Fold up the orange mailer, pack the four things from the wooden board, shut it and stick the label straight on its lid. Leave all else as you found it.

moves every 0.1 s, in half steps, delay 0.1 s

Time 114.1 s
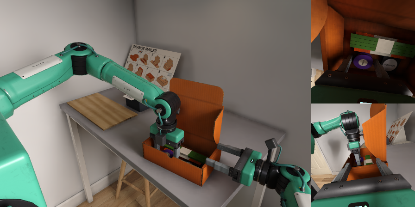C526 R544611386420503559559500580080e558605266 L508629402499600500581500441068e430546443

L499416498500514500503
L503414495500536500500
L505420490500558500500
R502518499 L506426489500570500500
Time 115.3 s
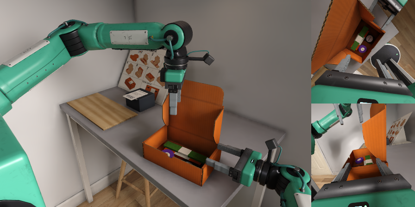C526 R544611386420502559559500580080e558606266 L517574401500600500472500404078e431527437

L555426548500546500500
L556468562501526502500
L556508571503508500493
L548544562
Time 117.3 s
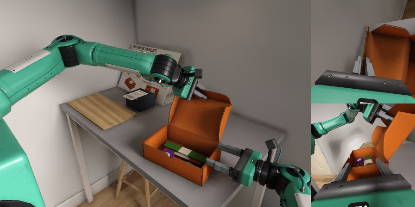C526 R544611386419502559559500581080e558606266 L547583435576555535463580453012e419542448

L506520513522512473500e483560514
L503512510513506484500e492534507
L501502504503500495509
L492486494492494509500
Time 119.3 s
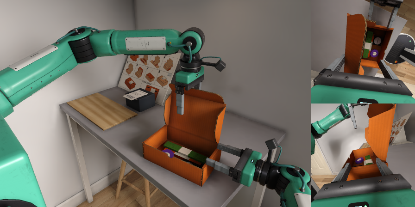C526 R544611386419502559559500581080e558606266 L528583413500600500441500419104e438533435

hold
hold
L498502504
L497504505
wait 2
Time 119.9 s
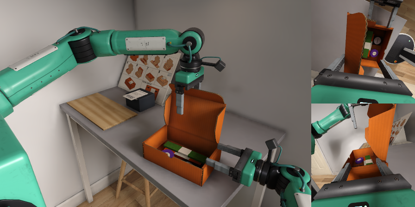C526 R544611386419502559559500581080e558606266 L528584413500600500441500419104e437534435

hold
L487500479503500500500
L472500458
L460504445
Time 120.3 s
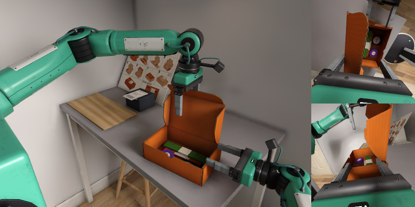C526 R544611386419502559559500581080e558606266 L526584410500600501441501419104e437533435

L456512440
L456522440
L459530443e492502507
L461540446497500503500e497508505
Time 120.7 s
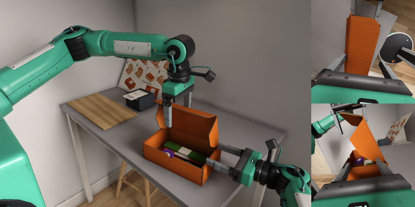C526 R544611386419502559559500581080e558606266 L517586399501600502441502419104e433532438

L465546453494500505474e500518506
L481540474488500508500
L497528497487500509474
L509526513500500500500
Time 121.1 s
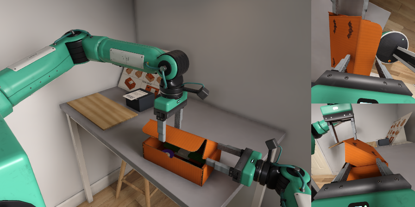C526 R544611386419502559559500581080e558606266 L511595390497600496442495419075e433535439

L517528523518500487492
L513522518526502481500
L508514512527500479491
L504508507530500480500
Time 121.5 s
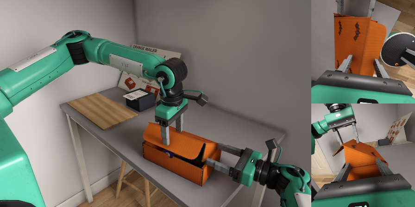C526 R544611386419502559559500581080e558606266 L513600393504600506441507419067e433536439

L502506506530500480490
L504502507529500478500
L505502509527500479490
L508512512527500482492
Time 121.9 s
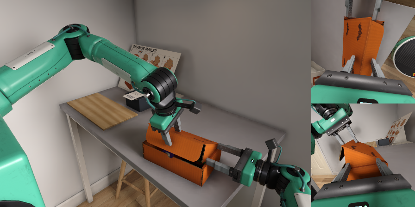C526 R544611386419502559559500581080e558606266 L514601394520594527445534424050e433531437

L509524513522500486497
L504536507510500494500
L495540497497500503506
L493528492485500510500e501518507
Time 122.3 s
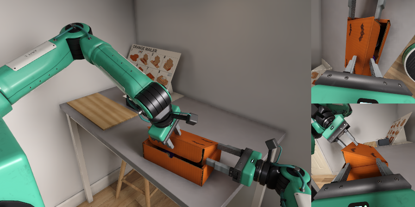C526 R544611386419502559559500581080e558606266 L515605395529587540449550430041e436530435

L493512492477500517511
L491500489470500523500
L488500486464500526500
L490504488467500523500
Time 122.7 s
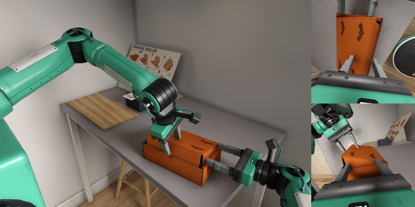C526 R544611386419502559559500581080e558606266 L513608392516596523443528422058e435534437

L492512491473500521500
L495518494477500517500
L496522495482500513503
L499522498490500506500
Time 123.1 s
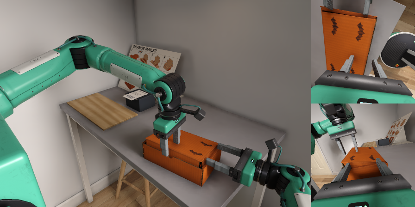C526 R544611386419502559559500581080e558606266 L512610391504600506441507419058e434540440

L500522500495500504500
L498520501
L498518501
L498512501
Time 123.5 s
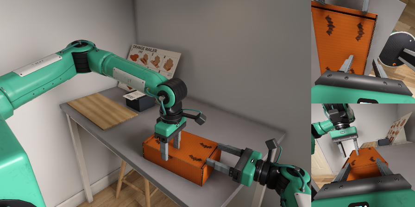C526 R544611386419502559559500581080e558606266 L511615390500600501441501419061e435544440

hold
hold
L497488500
R503518497 L491466502498500501497
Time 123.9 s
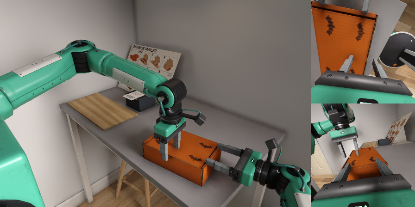C526 R544611386419502559559500581080e558606266 L511615390501600502441502419061e435544440

R505502496 L468456527503500497500
R506480495493504492494 L442462555508502493496e428470533
R511464501478514493500 L426474574509502492500e406476541
R511458506464526492486 L419480580511502491500e396486542
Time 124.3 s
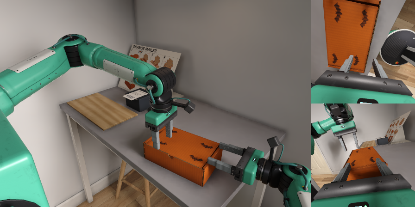C526 R545610386420505560560501580080e559604265 L505608397503600504441505420061e426539444

R512464511455534491500 L417486585511502491500e391494539
R516470513451538492493 L418488586511502491497
R519474516450538491500 L421490586512502492500
R517474517450538491493 L421490586512502492497
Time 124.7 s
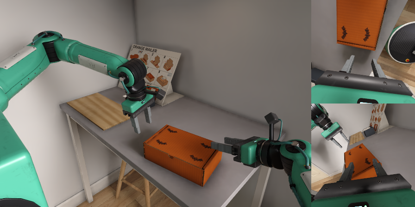C526 R549602388440534572580522556059e564588258 L486604417511599513440517422054e401537453

R516476518448540492500 L427490590514502488500
R510478521449538493493 L435492596518504484495e386516503
R505482527449538493500 L447498604524506482500e392522498
R503488531448540492493e501404578 L459502609527506479495e397530494
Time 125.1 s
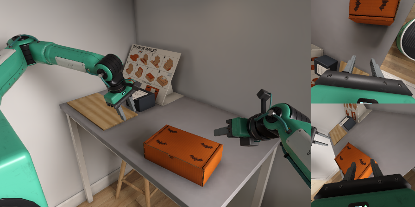C526 R552598392460561569591531526045e568567262 L472603435520596522440530425046e375540455

R497494539448540492500e491406597 L466504611529506475500e406536489
R491498545448540492493 L470504613532506473495e408540485
R488500547448540492500 L472504611532506473500e415542481
R488500547448538492493 L472504611532506473495e425538477
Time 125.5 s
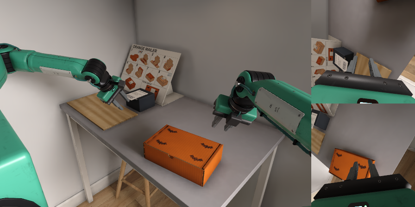C526 R552597402485588544594526481031e566547281 L464604463540581542446558439036e353548453

R488502547449538493500 L475504612532506473500
R487502546451538492496 L475504609532506473497
R489500539459532493500 L479502592527506477500
R491500529469524495500 L483500570521506482500
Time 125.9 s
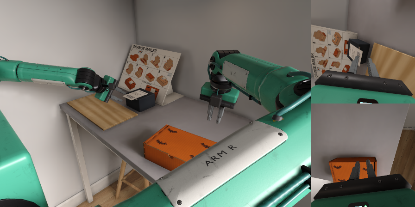C526 R550597413498599511585507448020e555536310 L458605487556560556457580457028e337556447

R496500511483514496500 L492498536512504490500
hold
R500498494500500500500
R500498497
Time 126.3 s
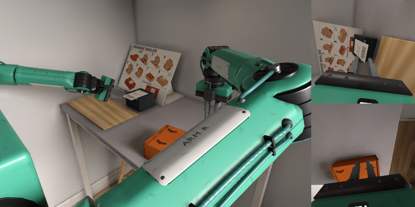C526 R549597416501600500580499440020e548535322 L457605494561553559461585464028e333559445

hold
hold
hold
L502496496
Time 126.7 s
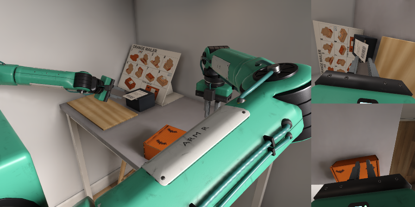C526 R549597416501600500581500441020e548535323 L456605494561553559462585464028e333559445

R502498496 L502494493
hold
L500496497
R500500497
hold
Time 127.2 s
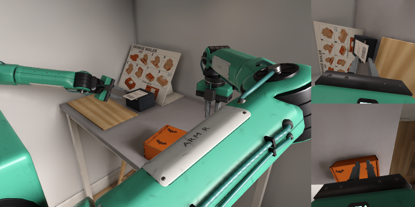C526 R549597416501600500581500441020e548535322 L457605494561553559462585464028e333559445

L503500500
L512514508500498500500
L522526516499498498500
L527526519
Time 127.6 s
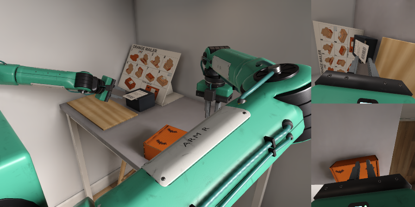C526 R549597416501600500581500441020e548535322 L458606495561553559462585464028e334559446

R500498497 L525520520
L520512517e530496514
L516506513500500500489e529494512
L510496505
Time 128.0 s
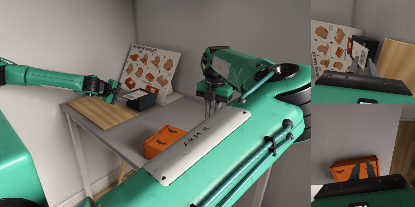C526 R550597416501600500581500441020e548535322 L463612500561553559462585463028e341559449

L503488500502500499486
L500482500
L500484500
hold
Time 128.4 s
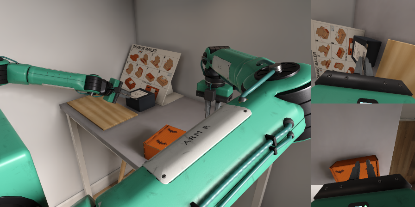C526 R549597416501600500581500441020e548535322 L465610501562552559463585463007e342559450

L500496497
hold
L499498496501500502503
L499496496501500502493
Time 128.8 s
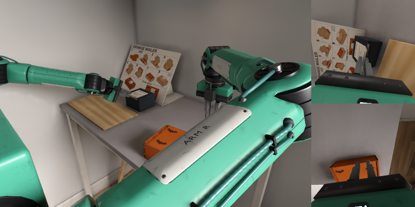C526 R550597416501600500581500441020e548535322 L465609501561552559463585464007e342558450

hold
hold
hold
hold
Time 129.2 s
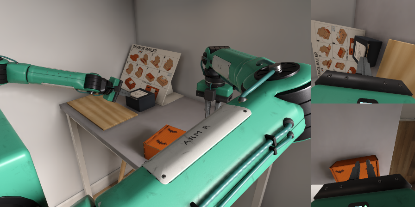C526 R549597416501600500581500441020e548535322 L465609501561552560462585464000e342558450

hold
L494474490500500500500
L490450482
L486432472500500500500
L493430464
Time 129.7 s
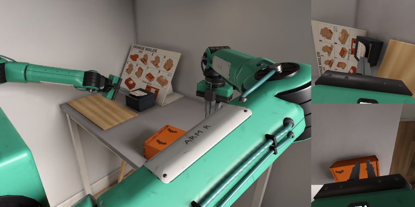C526 R550597416500600500581500441020e548535322 L464606500561552559462585464000e340557449

L517448440500498500500e511480504
L545470414500496500500
L559484399500494500500
L563492396500494500500
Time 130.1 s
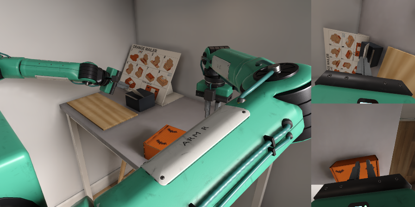C526 R549597416501600500581500441020e548535322 L467593487560552560463585463000e342554449

L562494394500496500500e592482527
L562492394500496500500e605480523
L563492396500494500500e615480520
L565496394500494500500e624484515
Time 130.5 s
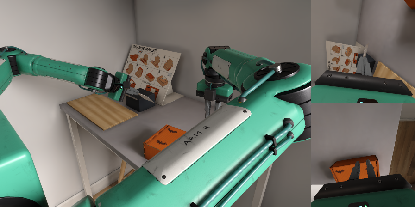C526 R549597416501600500581500441020e548535322 L480592464558553562465585461000e360550455

L563496396e630484504
L562498394502496499500e632486497
L562500394500494500500e641492486
L563500393500494500500e641492477
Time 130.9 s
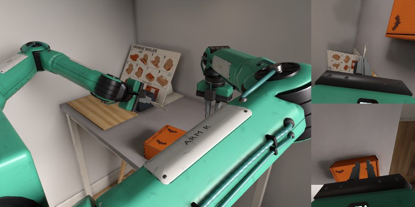C526 R550597416501600500581500441020e548535322 L493592445556553564466585460000e387546456

L563500396500496500500
L563500396500496500500
L560500395500494500500
L560502398e624476430
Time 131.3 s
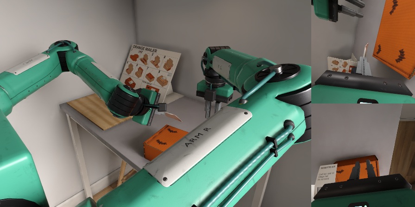C526 R550597416500600500581500441020e548535322 L508592419553553567468585458000e418545449

L552500413502496499500e600456432
L536498435e571454439
L518500463e538472462
hold
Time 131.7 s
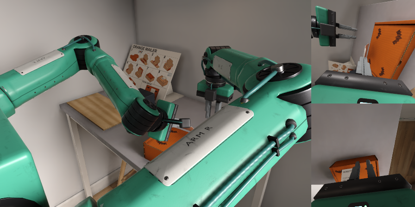C526 R550597416500600500581500441020e548535322 L519593402551552569469585458000e440538435

hold
hold
hold
hold
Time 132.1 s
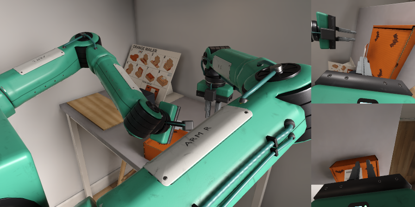C526 R550597416500600500581500441020e548535322 L520593399551552569469585458000e441537433

L497498500
L496498501
hold
hold
hold
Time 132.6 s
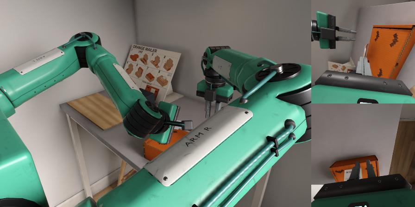C526 R550597416500600500581500441020e548535322 L520593399551552569469585458000e441537434

L496518493500498500500
R495500497 L493538485
R481508493 L489546481e523510483
R464516489 L486544481501500502500e523492478
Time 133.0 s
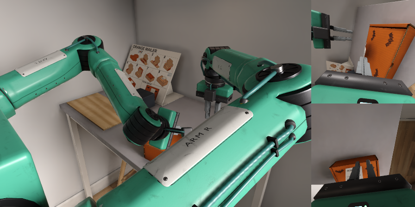C526 R549598415500600500580500441020e548535322 L519599397550552569470585457000e443539433

R450522485 L486540483e520502483
R442526481 L490538488
R439530481 L493534492
R442532484 L496528495
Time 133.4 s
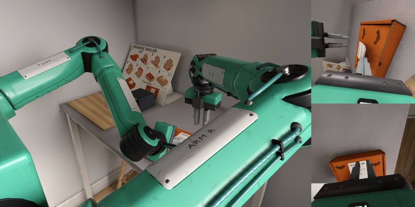C526 R540602412501600500581500441020e549535321 L517607395550552569469585458000e447540429

R451536486 L497516497
R464540489
R481532493
R495522497
